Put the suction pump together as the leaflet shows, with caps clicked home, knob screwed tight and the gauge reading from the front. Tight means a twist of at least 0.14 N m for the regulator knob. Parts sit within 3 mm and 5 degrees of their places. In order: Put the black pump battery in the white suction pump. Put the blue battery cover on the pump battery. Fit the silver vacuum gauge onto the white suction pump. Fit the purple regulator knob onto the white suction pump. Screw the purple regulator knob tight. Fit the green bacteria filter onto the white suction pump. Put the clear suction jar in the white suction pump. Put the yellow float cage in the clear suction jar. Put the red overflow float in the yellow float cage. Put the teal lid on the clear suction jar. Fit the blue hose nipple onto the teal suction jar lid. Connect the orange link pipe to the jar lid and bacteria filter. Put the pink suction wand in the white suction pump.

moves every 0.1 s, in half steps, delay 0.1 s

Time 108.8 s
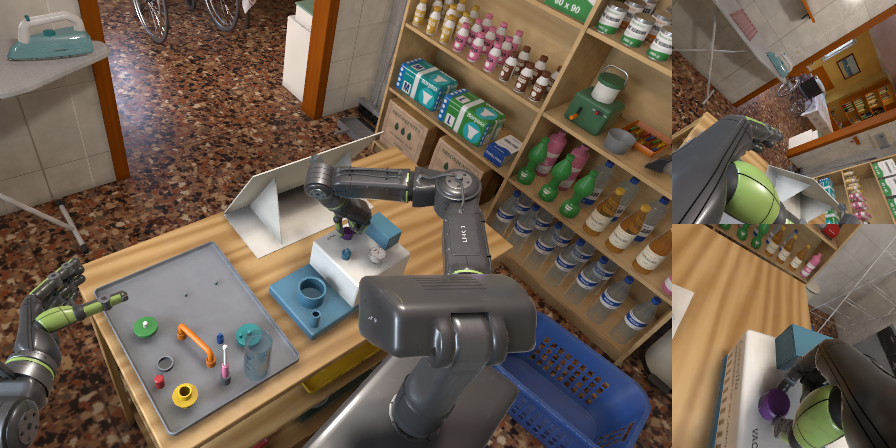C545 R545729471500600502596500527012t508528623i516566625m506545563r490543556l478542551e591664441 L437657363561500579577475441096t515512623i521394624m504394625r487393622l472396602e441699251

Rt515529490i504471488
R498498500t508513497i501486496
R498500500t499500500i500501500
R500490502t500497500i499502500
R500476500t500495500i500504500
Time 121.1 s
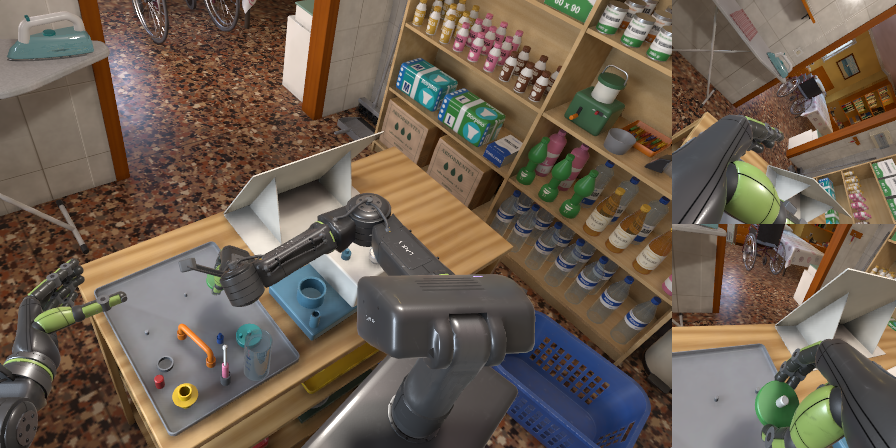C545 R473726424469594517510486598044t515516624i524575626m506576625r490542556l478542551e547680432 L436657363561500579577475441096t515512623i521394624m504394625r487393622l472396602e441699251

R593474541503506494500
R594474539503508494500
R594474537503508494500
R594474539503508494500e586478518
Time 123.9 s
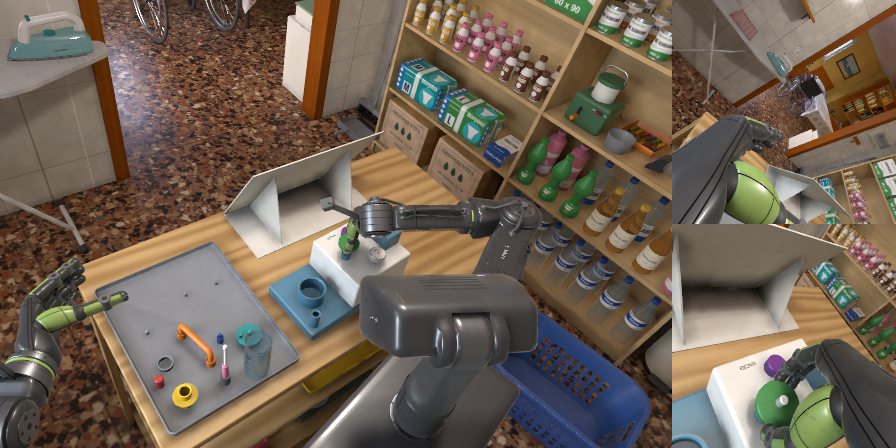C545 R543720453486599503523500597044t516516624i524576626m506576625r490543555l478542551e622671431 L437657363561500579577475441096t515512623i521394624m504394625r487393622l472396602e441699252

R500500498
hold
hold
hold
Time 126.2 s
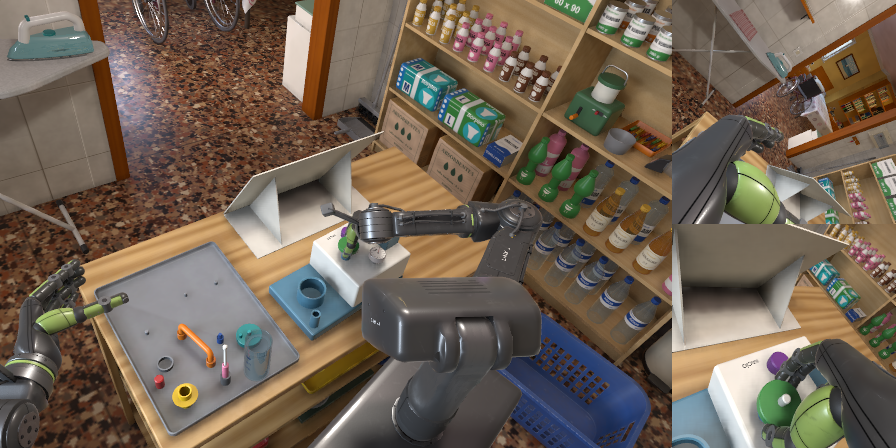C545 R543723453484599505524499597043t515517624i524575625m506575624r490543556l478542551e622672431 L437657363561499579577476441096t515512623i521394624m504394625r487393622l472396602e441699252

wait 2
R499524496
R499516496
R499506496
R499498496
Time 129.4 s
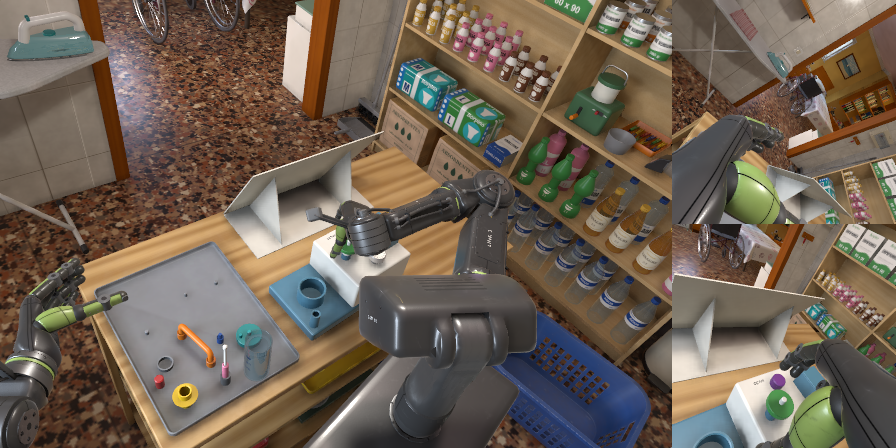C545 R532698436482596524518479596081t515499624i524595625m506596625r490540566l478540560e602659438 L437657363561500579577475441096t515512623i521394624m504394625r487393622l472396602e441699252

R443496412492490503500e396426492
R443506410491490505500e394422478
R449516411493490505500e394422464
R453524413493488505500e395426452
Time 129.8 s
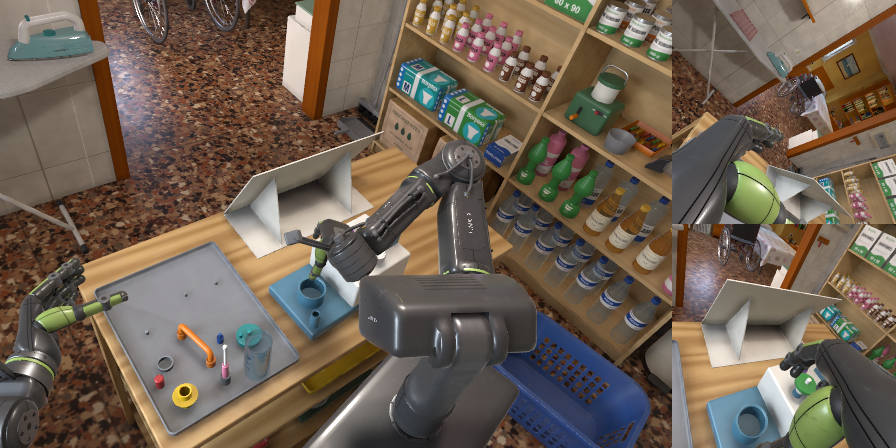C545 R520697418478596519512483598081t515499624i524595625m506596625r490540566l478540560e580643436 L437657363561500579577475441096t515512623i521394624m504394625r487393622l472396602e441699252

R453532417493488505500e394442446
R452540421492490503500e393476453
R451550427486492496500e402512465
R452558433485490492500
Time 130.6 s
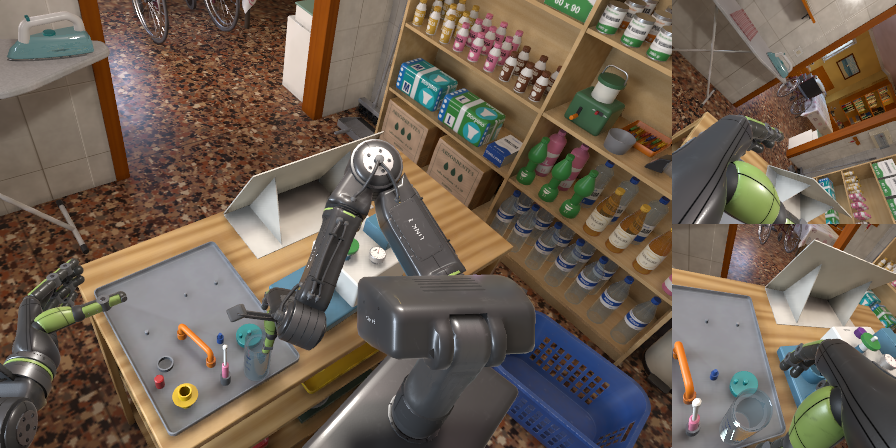C545 R499719387482598502498498600081t515499624i524595625m506596625r490540566l478540560e539639420 L436657363561499579577475441096t515512623i521394624m504394625r487393622l472396602e441699252

R499518496500498500500e488526502
hold
hold
hold
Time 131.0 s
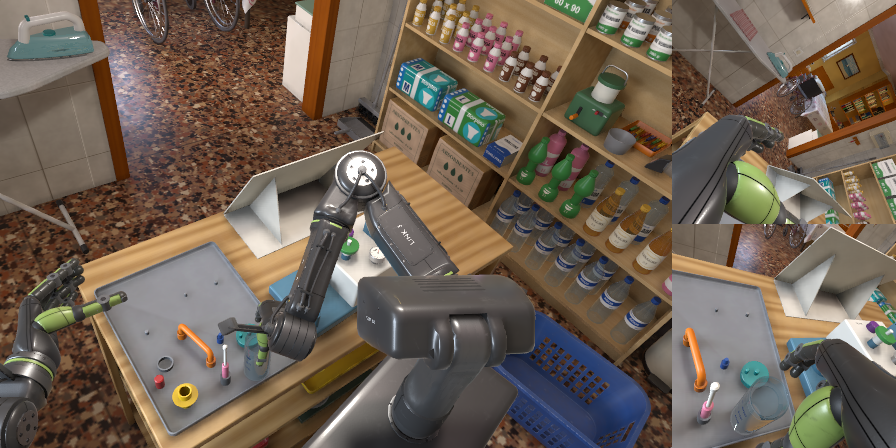C545 R497724385483598501497499600081t515499624i524595625m506596625r490540566l478540560e535645420 L437657363561500579577475441096t515512623i521394624m504394625r487393622l472396602e441699252

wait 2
R504498501
hold
R504500503
hold
R504498501
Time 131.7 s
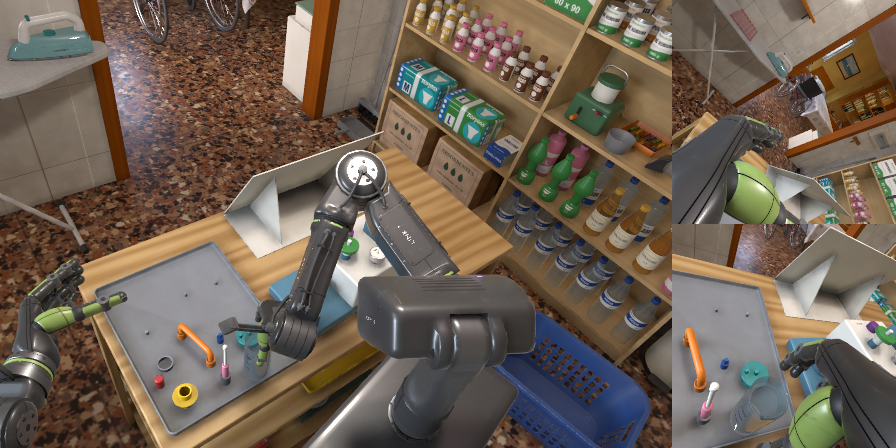C545 R497724385483598501497499600081t515499624i524595625m506596625r490540566l478540560e535645420 L437657363561500579577475441096t515512623i521394624m504394625r487393622l472396602e441699251

hold
R501504506
R498516514
R498528518
R498538516
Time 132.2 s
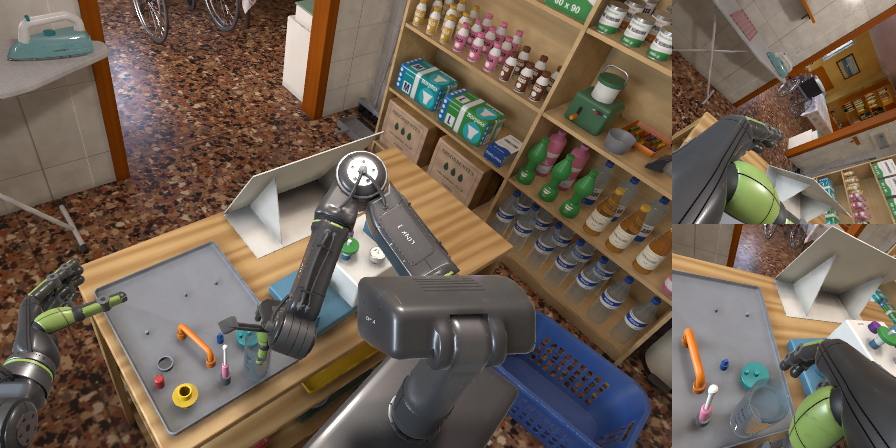C545 R497726386483598501497499600081t515499624i524595625m506596625r490540566l478540560e536646421 L437657363561500579577475441096t515512623i521394624m504394625r487393622l472396602e441699252

R499538510
R499532504
R502518500
hold
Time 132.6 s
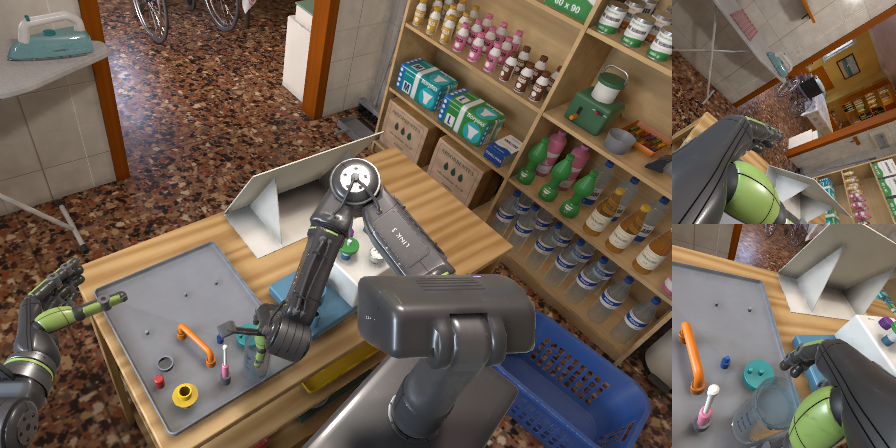C545 R496734389483598501497499600081t515499624i524595625m506596625r490540566l478540560e535651422 L436657363561500579577475441096t515512623i521394624m504394625r487393622l472396602e441699252

hold
R502498500t500505500i500497500m500498500
Rt500507500i500495500m500495500
Rt500507500i500495500
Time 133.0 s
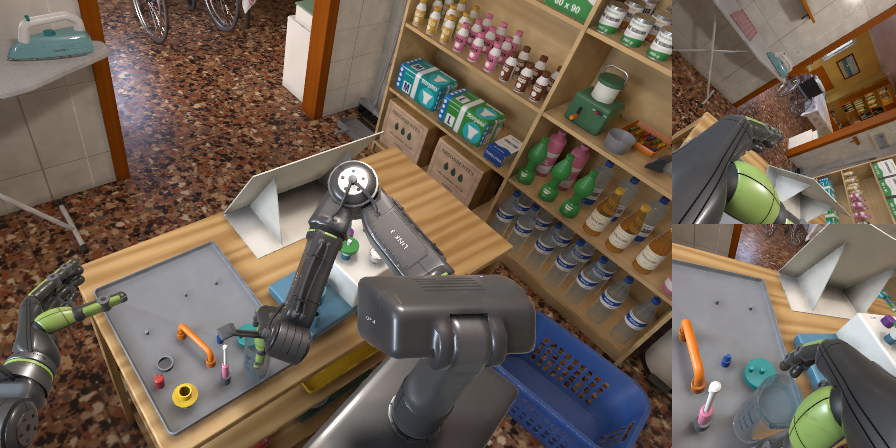C545 R496734389482598501497499600078t515501624i524594625m506595625r490540566l478540560e534652422 L437657363561500579577475441096t515512623i521394624m504394625r487393622l472396602e441699251

Rt500507500i500495500m500495500
Rt500506500i500495500m500495500
Rt500506500i500495500m500495500
Rt500505500i500495500m500495500
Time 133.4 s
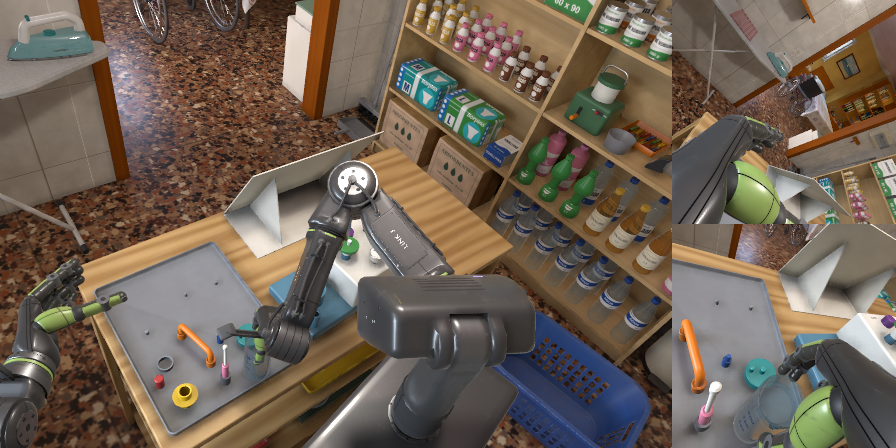C545 R496735389483598501497499600063t515509624i524587625m506588625r490540566l478540560e534652422 L437657363561500579577475441096t515512623i521394624m504394625r487393622l472396602e441699251

Rt500504500i500495500m500495500
Rt500504500i500495500m500495500
Rt500504500i500495500m500495500
Rt500499500i499500500m500495500
Rt500504500i499498500m500498499
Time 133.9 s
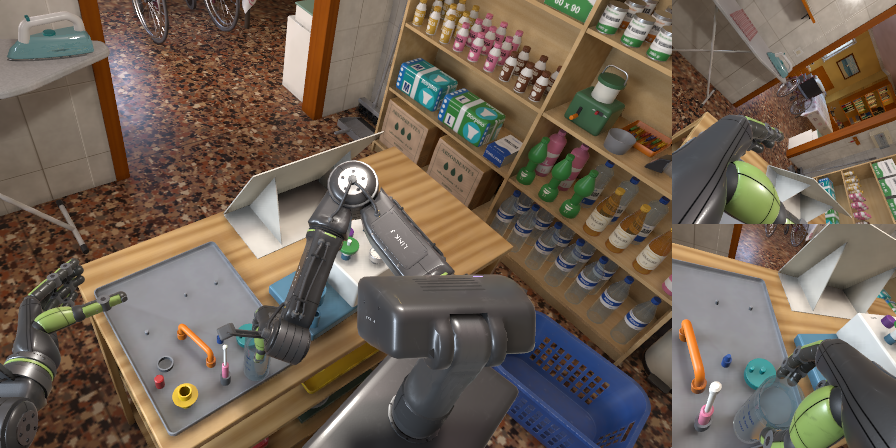C545 R496734389483598501497499600053t515513624i524582625m506582626r490540566l478540560e534652422 L437657363561500579577475441096t515512623i521394624m504394625r487393622l472396602e441699251

Rt501514499i499494500m500495499r500501498l501500498
Rt502523497i499490499m500492498r500500497
Rt501522496i499489499m500490498l501500497
R504494501t501522496i499488499m500489498r500500497
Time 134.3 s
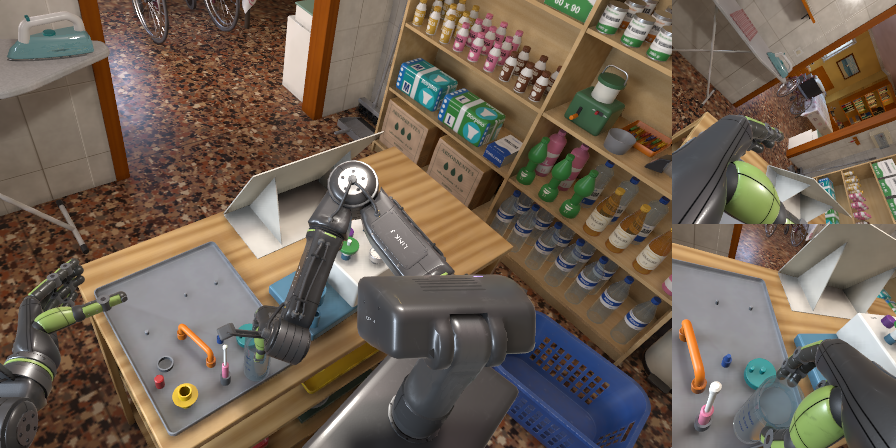C545 R496734389483598501497499600051t515515624i524581626m506581625r490540564l479540558e534652422 L437657363561500579577475441096t515512623i521394624m504394625r487393622l472396602e441699251

R504486501i499487498r500500497l500500498
R502472500r500500497l500500498
R502460500r500500497l500500498e512470500
R504456501e514464498
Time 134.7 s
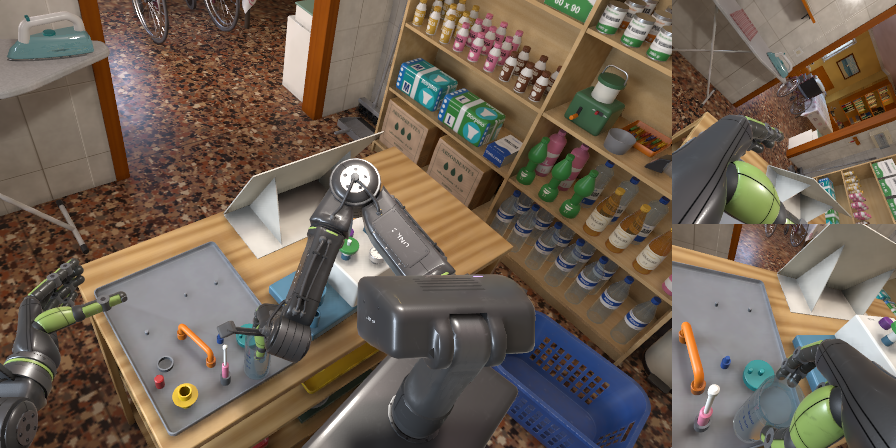C545 R496732389482598501497499600050t515515624i524580625m506581625r490540561l479540556e535650422 L436657363561500579577475441096t515512623i521394624m504394625r487393622l472396602e441699251

R502456500i499488499r500501497l500501498e516470500
R502468500
hold
Rr499501499l500501498
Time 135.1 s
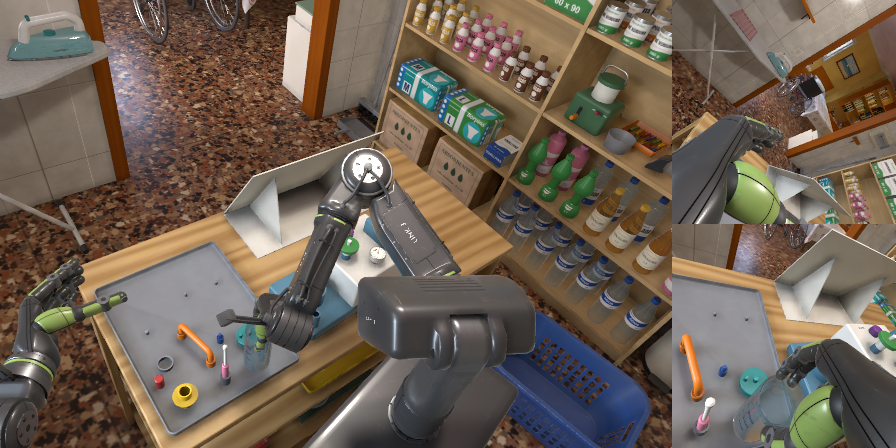C545 R496724389482598501497499600050t515515624i524581625m506581625r491541558l479540553e538644422 L437657363561500579577475441096t515512623i521394624m504394625r487393622l472396602e441699251

hold
hold
R507490505502502502500r500501499
R514478516503504506500
R524470531509508511500
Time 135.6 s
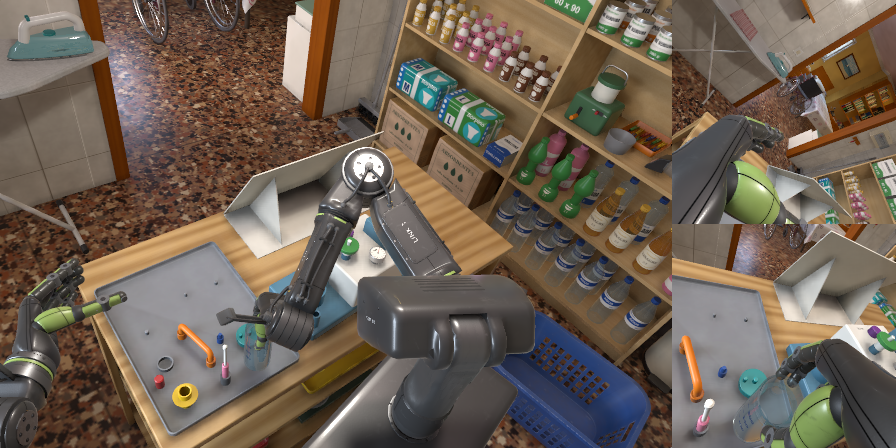C545 R496723389482598501497498600050t515515624i524580626m506581625r490541557l478541551e539644422 L436657363561500579577475441096t515512623i521394624m504394625r487393622l472396602e441699252

R536470547516510516500
R544470562516512514500
R547472573509512505500e573482530
R546476579506514499500e584482533
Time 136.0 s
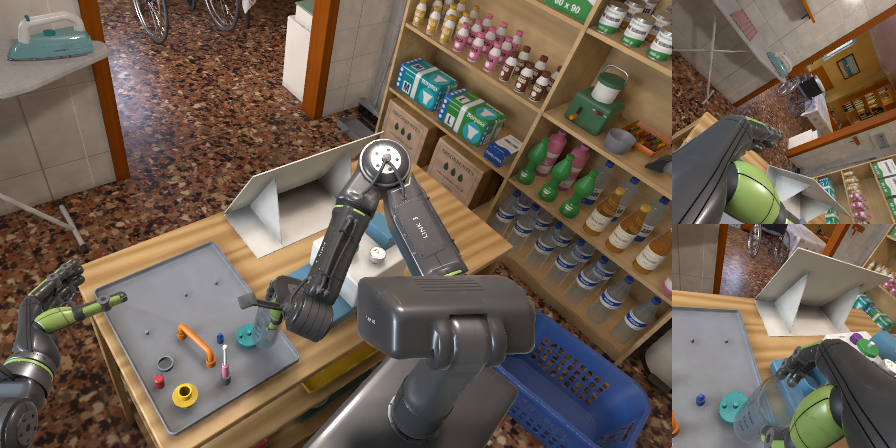C545 R502717399473596511505489599050t515515624i524580626m506581625r490542556l478541551e547640426 L437657363561500579577475441096t515512623i521394624m504394625r487393622l472396602e441699252

R548478579504514497500e587490528
R548482579504512497500e590498524
R548484579506512497500e590502522
R548490577501512496500e593508516
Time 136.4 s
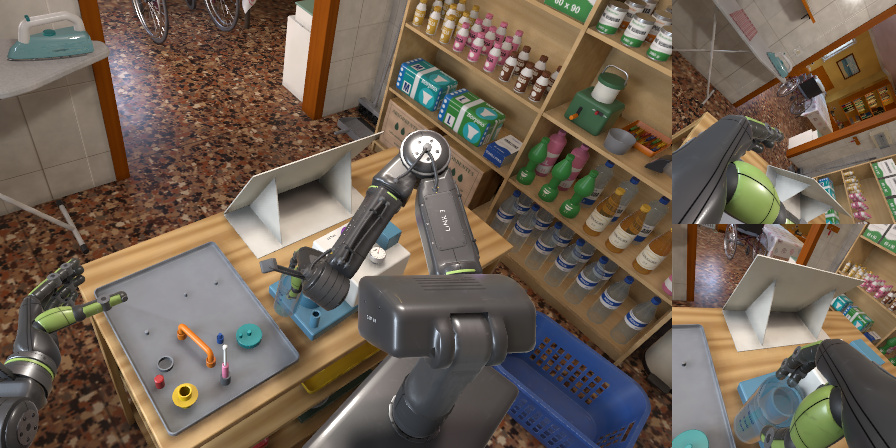C545 R512712416476596517514486598050t515515624i524580626m506581625r490542556l478541551e567638433 L437657363561500579577475441096t515512623i521394624m504394625r487393622l472396602e441699251

R545494575493512495500
R536500563485510494500
R528506550477506493500
R520512535478504495500e557542510
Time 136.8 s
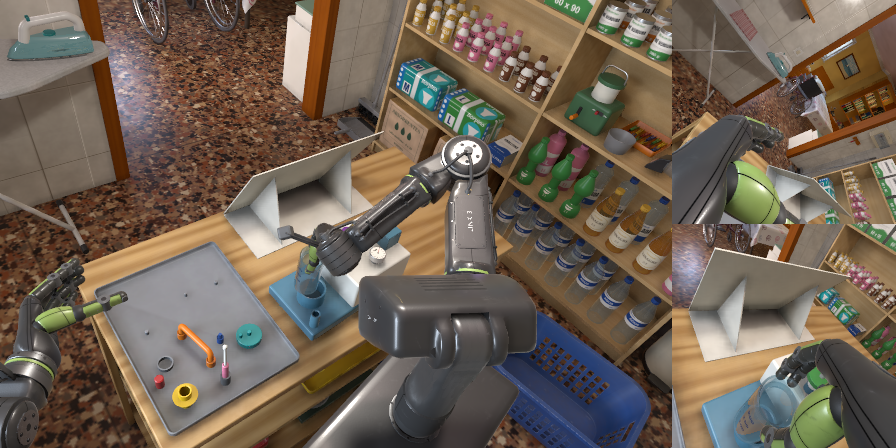C545 R521711432481597514521490597050t515515624i524580626m506581625r490542556l478541551e587641436 L437657363561500579577475441096t515512623i521394624m504394625r487393622l472396602e441699251

R513520522488502498500
R507518511496502499500
hold
hold
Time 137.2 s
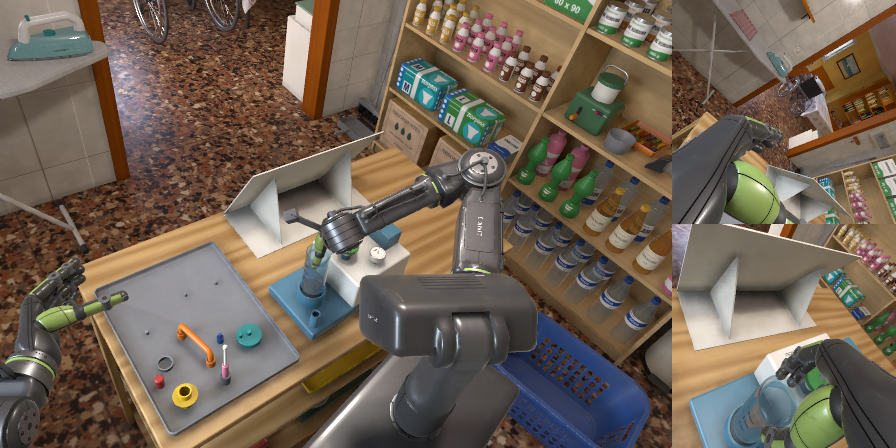C545 R524715438484599503523500597050t515515624i524580626m506581625r490542556l478541551e595648437 L437657364561500579577475441096t515512623i521394624m504394625r487393622l472396602e441699251

Rt503522496i498488498r500501500
hold
hold
R504500497
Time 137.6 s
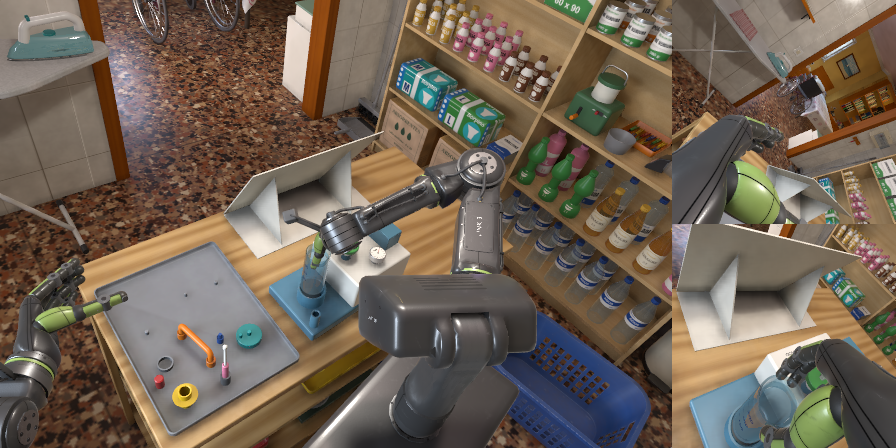C545 R524715437484599504523500597050t515515624i524580625m506581625r490542556l478541551e595648437 L437657363561500579577475441096t515512623i521394624m504394625r487393622l472396602e441699251

R505502493
R505504495
R503506496
R502508498t500522496
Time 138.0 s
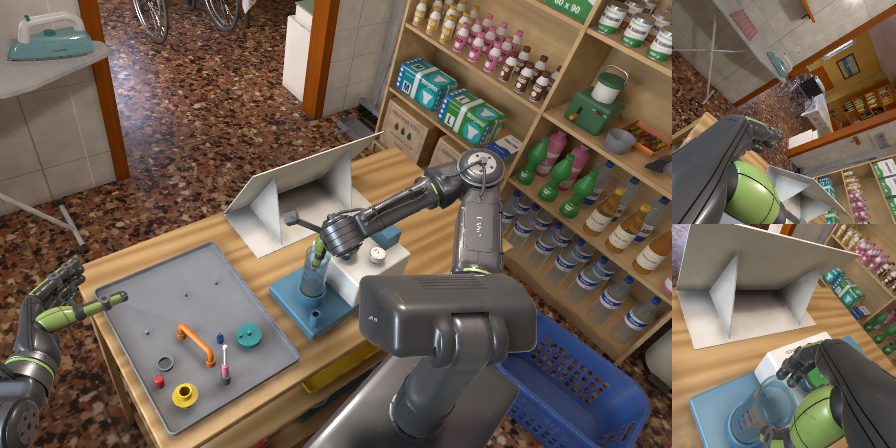C545 R525716437484599504523500597050t516515624i524581625m506580625r490543556l478541551e595648437 L437657363561500579577475441096t515512623i521394624m504394625r487393622l472396602e441699251

R502508498
R502508498
R502506498
hold
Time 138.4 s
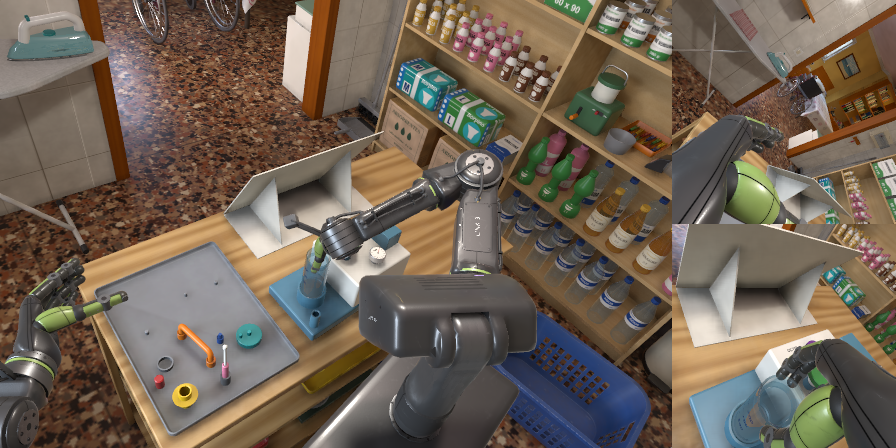C545 R525718437484599504523500597050t515515624i524580625m506580625r490543556l478541551e595649437 L437657363561500579577475441096t515512623i521394624m504394625r487393622l472396602e441699251

R502500498
hold
hold
R500506498
R502516498e497520506
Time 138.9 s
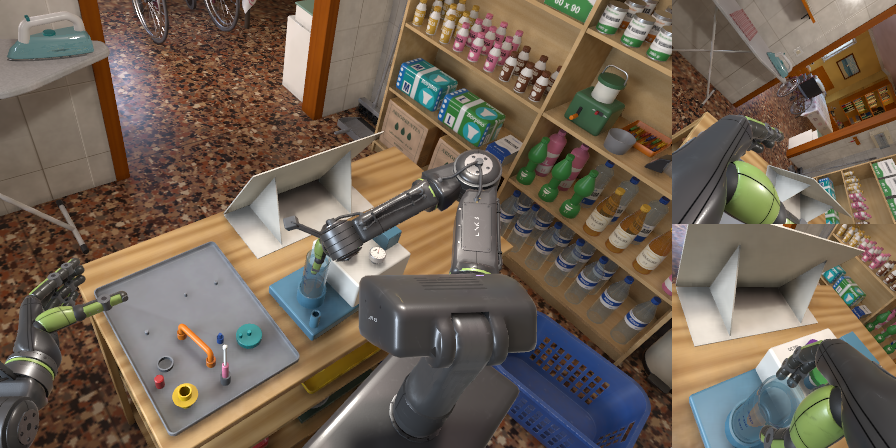C545 R525719437484599504523500597050t515515624i524580625m506580625r490543556l478541551e594649438 L437657363561500579577475441096t515512623i521394624m504394625r487393622l472396602e441699251

R502526500e497530508
R502530500
R502526498
R502518498
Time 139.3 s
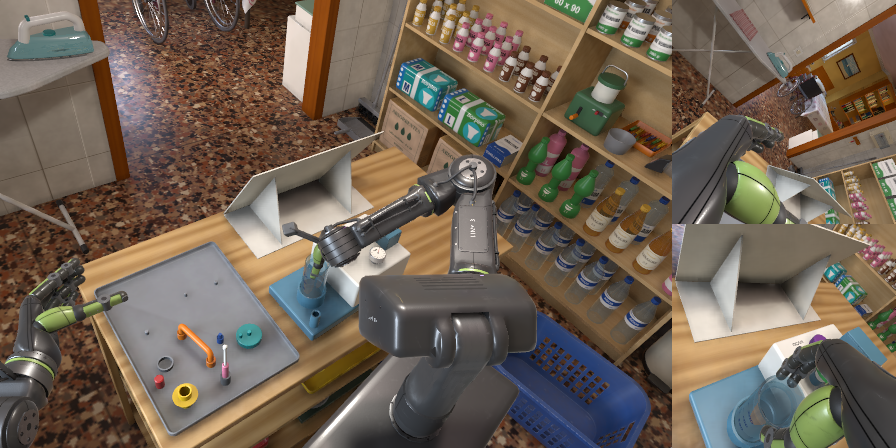C545 R525725437484599504523500597050t515515624i524580625m506580625r490543556l478541551e593654439 L437657363561500579577475441096t515512623i521394624m504394625r487393622l472396602e441699251

R502508498
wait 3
Rt500511498i499494499m500495499
Rt500501500i500500501m500499500
Rt500498500i500502500m500502500
Rt500496500i500504500m500504500
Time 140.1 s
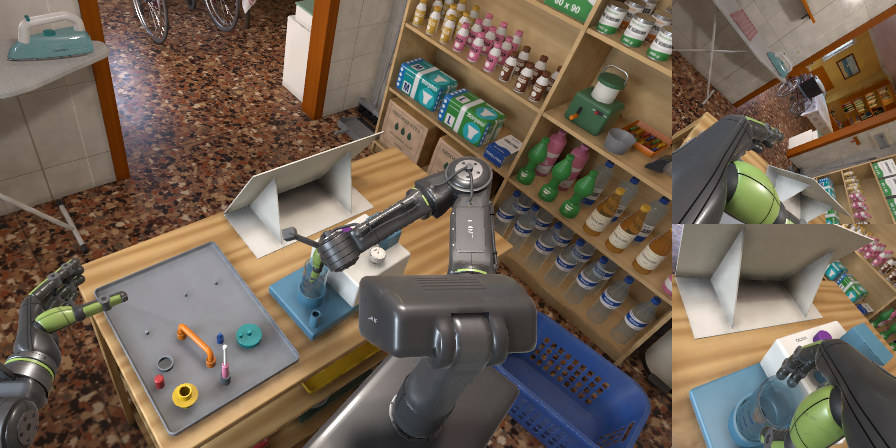C545 R525727437484599504523500597051t515514624i524581625m506580625r490543556l478541551e593655439 L437657363561500579577475441096t515512623i521394624m504394625r487393622l472396602e441699251

R502500498t500489500i500510500m500511500r500499502l500499501
Rt500489500i500510500r500498504l500499504
Rt500493500i500505500m500505500r500499503l500499503
Rt500499500r500499506l501499505
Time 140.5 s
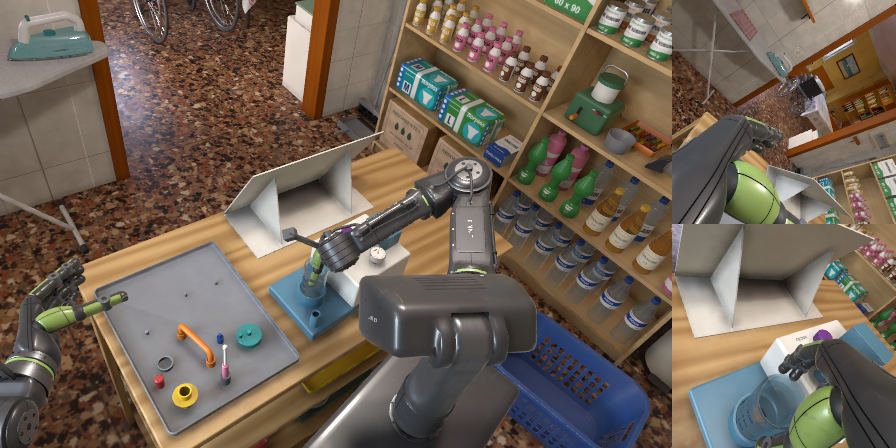C545 R525727437484599504523500597073t515503624i524591626m506591625r490541559l478540554e593655439 L437657363561500579577475441096t515512623i521394624m504394625r487393622l472396602e441699251

R502490498r500499505l500500503
R502476498l500500503
R502462498r500500502l500500502
R502454498r500500502
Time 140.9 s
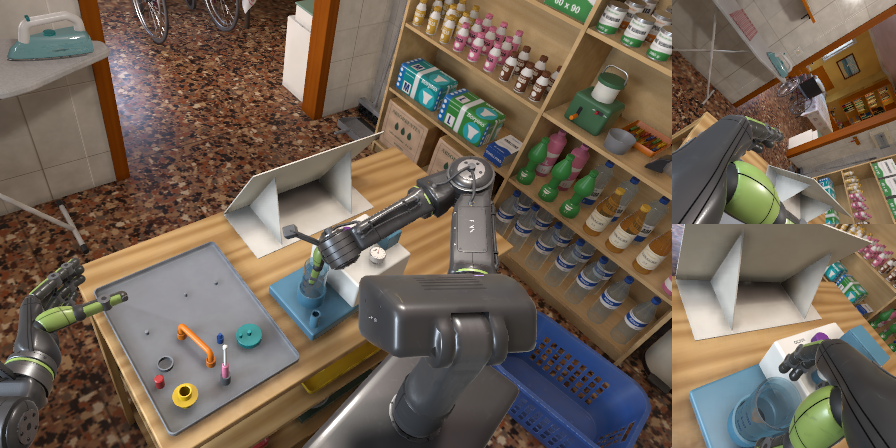C545 R525724437484599504523500597072t515503624i524591625m506590625r490540564l478540558e594655439 L437657363561500579577475441096t515512623i521394624m504394625r487393622l472396602e441699251

R502454500
R502460500
R500472500l501499501
hold
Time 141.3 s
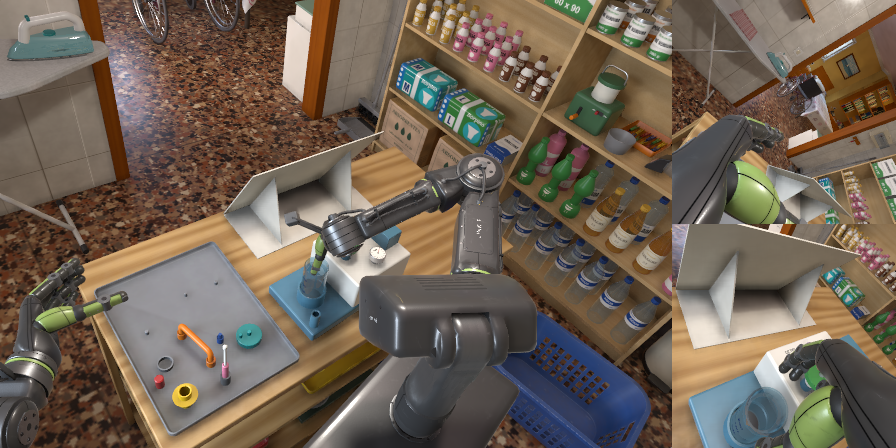C545 R525715437484599504523500597072t515503624i524591625m506590625r490540566l478540559e596652438 L437657363561500579577475441096t515512623i521394624m504394625r487393622l472396602e441699251

hold
hold
hold
R487486492504498501500t500506500i500494500m500494500e480484499
R466476485510496501500t500502500i500499500m500499500e454472500
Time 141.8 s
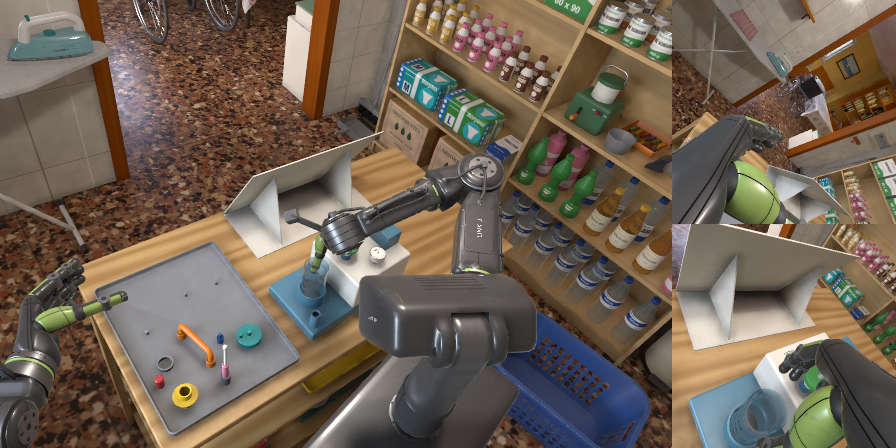C545 R525715437484599504523500597072t515503624i524591625m506590625r490540566l479539560e596651438 L437657363561500579577475441096t515512623i521394624m504394625r487393622l472396602e441699251

R439474474519496507500t500509500i500496500m500496499r500500499l500500499e414468497
R419480459525496511500t500504500i500495500m501495500r499500500l500501500e384470493
R408486447521492511500t500504500i500495500l500500501e377478486
R409490441511492510500t500504500i500495500m500495501l500500501e386486479
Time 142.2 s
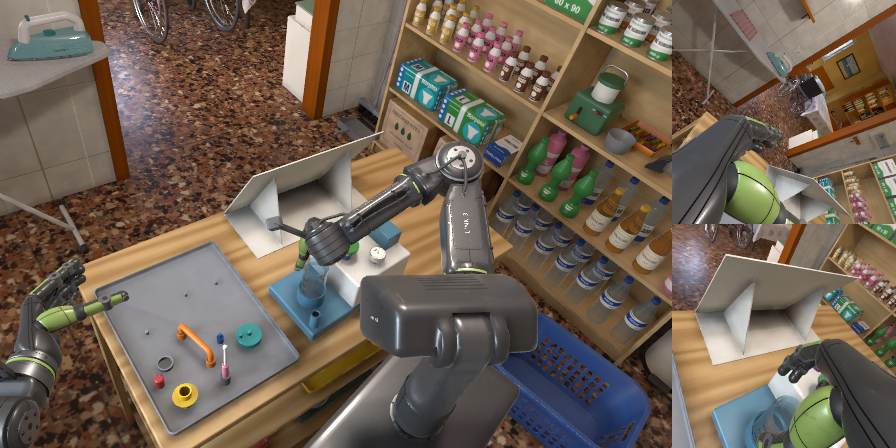C545 R512710432479597515521489597060t515510625i524586625m506586625r490540566l479539559e580645437 L437657363561500579577475441096t515512623i521394624m504394625r487393622l472396602e441699251

R416494436501492508500t500502500i500499500m500499500e400492475
R420496433495490505500t500511499i500495500m500495499r501500498l500500498e411496472
R425502425493490505500t500503500i500498500m500497500r501500500l500500499e412500466
R430504422495490505500t500510499i499493500m500493499r500501498l500500498
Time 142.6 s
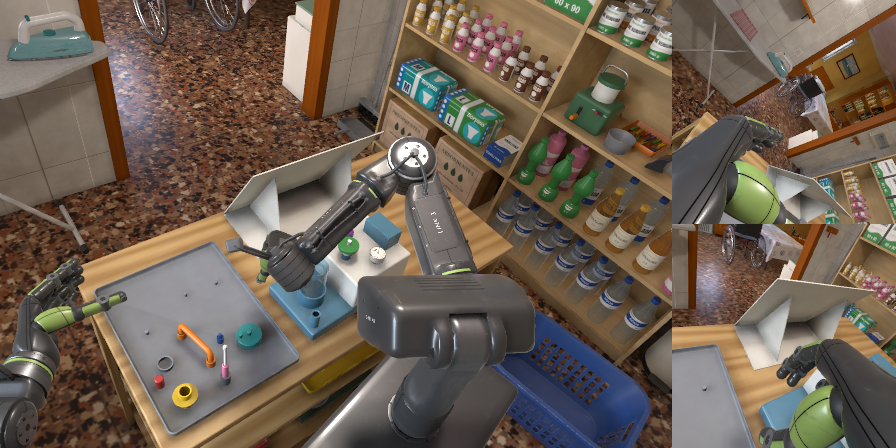C545 R495709421474595518516486598053t515513625i524582625m506582625r489540566l479539560e557643432 L436657363561500579577475441096t515512623i521394624m504394625r487393622l472396602e441699251

R436508417495490505500t500496500i500500499m500501500r500500501l500500501
R441512413494490503500i500501500m500502500
R449518411494490503500e426514452
R456522409494490503500e428516446
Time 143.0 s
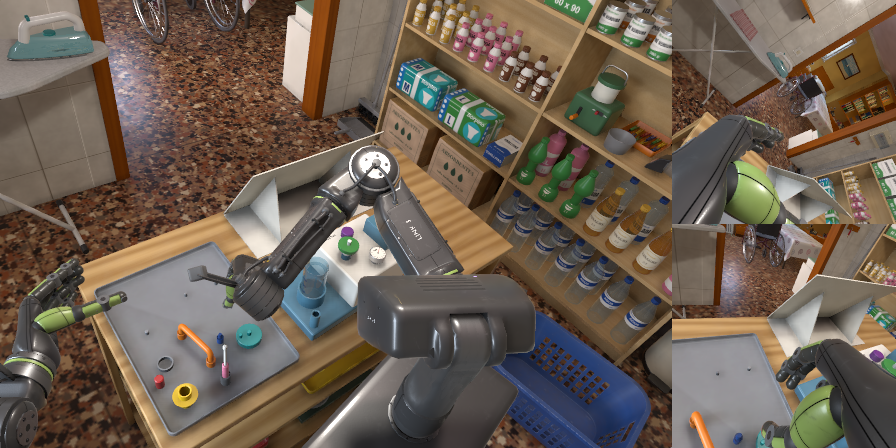C545 R478711401470595511509491599046t515517624i523578625m506578625r490540566l478539559e539645423 L436657363561500579577475441096t515512623i521394624m504394625r487393622l472396602e441699251

R460528408494492499500e432526447
R464534408493492495500e434530439
R469546411494492485500e435550439
R473558418495492477500e439584443
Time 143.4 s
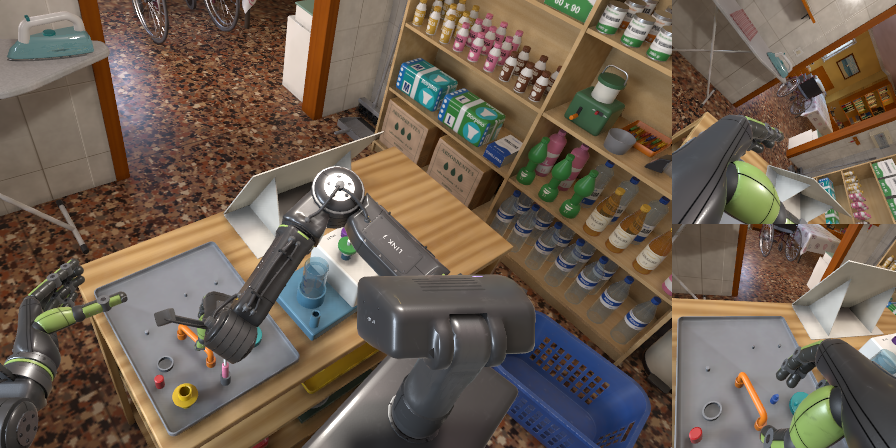C545 R468718380470595505502496600050t515515624i524580625m506580625r490540566l478539560e524650411 L437657363561500579577475441096t515512623i521394624m504394625r487393622l472396602e441699251

R479570433497494477500e452610453
R485578450500496484500e467616457 Le500500502
R492568471e485596474
R496550487e498568488
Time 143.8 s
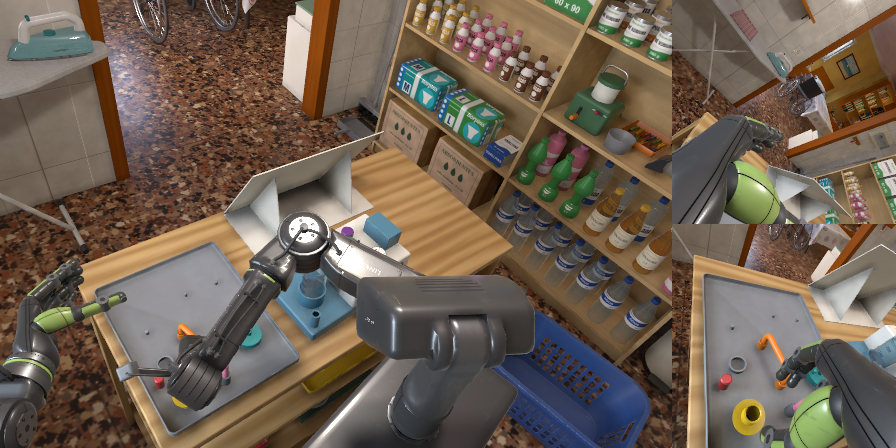C545 R463733365486599502498498600050t515514624i524580625m506580625r490540566l478539560e513670400 L436657363561499579577475441096t515512623i521394624m504394625r487393622l472396602e441699252

R500524498e499534492
Re500512498
hold
hold
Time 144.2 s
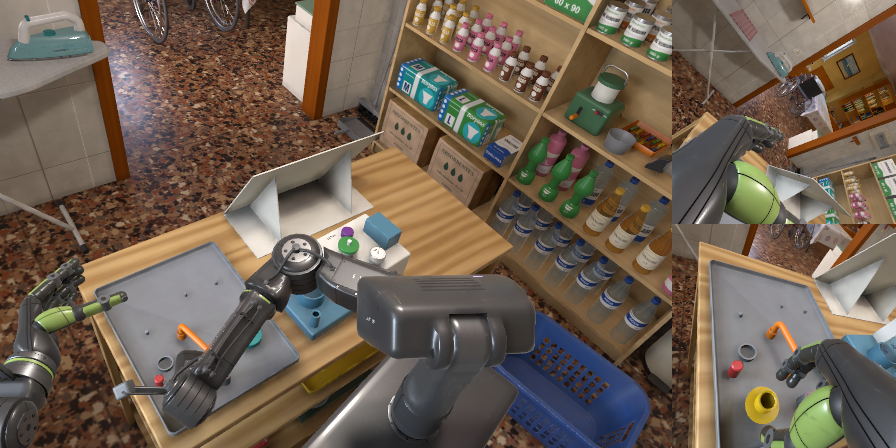C545 R462740364486599502497497600050t515514624i524580625m506580625r490540566l478539560e513679398 L437657363561500579577475441096t515512623i521394624m504394625r487393622l472396602e441699252

R501508506e505516505
R500520514e509538505
R502532516e513546508
R500538512e512548502
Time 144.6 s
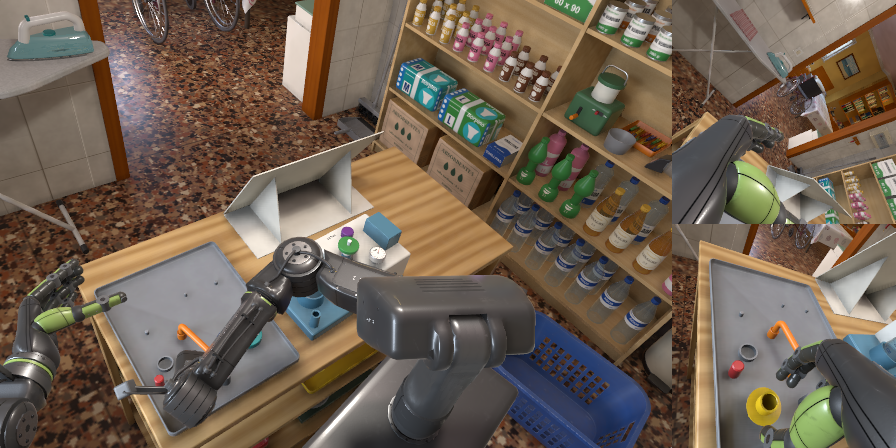C545 R462742365486599502497497600050t515514624i524580625m506580625r490540566l478539560e514683399 L436657363561499579577475441096t515512623i521394624m504394625r487393622l472396602e441699252

R501536506e509544495
R502526502500500500500e507530495
R502514500e503516496
hold
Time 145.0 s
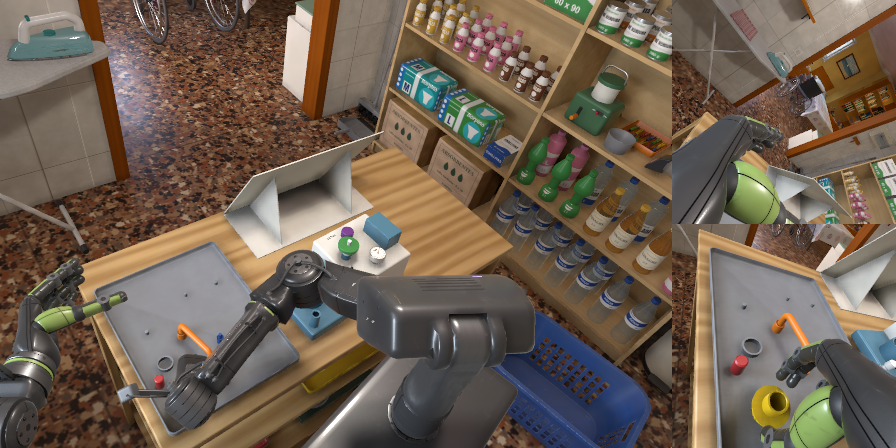C545 R461749367486599502497498600050t515514624i524580625m506580625r490540566l478539560e516692399 L437657363561500579577475441096t515512623i521394624m504394625r487393622l472396602e441699252

hold
hold
Rt500505500i500495500m500495500
hold
